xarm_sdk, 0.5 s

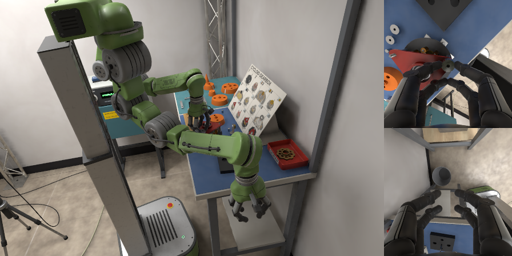R 286 -576 131, 10 -2 -99, -97 24 -10, 25, tips 18 -20 146, 18 21 147, -18 21 147, -18 -20 147. L 342 -78 120, 0 0 -100, -92 -40 1, 20, tips 19 18 147, 18 -18 146, -18 -7 143, -18 6 143. Base. Camera 9 -951 759, 27 79 -56, 92 -38 -11
right.set_servo_cartesian([286.1, -575.8, 130.7, -174.3, 0.5, -103.9])
right.set_gripper_position(168)
right.move_thumb(18.3, -20.3, 146.4)
right.move_index(18.4, 20.7, 146.6)
right.move_middle(-18.4, 20.6, 146.6)
right.move_ring(-18.4, -20.4, 146.7)
left.set_servo_cartesian([341.9, -77.7, 119.7, 179.7, -0.1, -66.5])
left.set_gripper_position(134)
left.move_thumb(19.0, 17.9, 146.5)
left.move_index(18.4, -18.0, 146.3)
left.move_middle(-18.4, -6.6, 142.8)
left.move_ring(-18.4, 6.2, 142.9)
base.move(0.0, 0.0, 0.0)

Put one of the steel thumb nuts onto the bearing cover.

right.set_servo_cartesian([286.1, -575.7, 130.8, -174.3, 0.4, -103.9])
right.move_index(18.4, 20.6, 146.6)
right.move_ring(-18.4, -20.4, 146.5)
left.set_servo_cartesian([340.1, -81.4, 120.0, 180.1, -0.1, -52.4])
left.set_gripper_position(167)
left.move_thumb(18.9, 21.0, 146.6)
left.move_index(18.4, -21.0, 146.5)
left.move_middle(-18.4, -9.3, 143.3)
left.move_ring(-18.4, 8.9, 143.4)
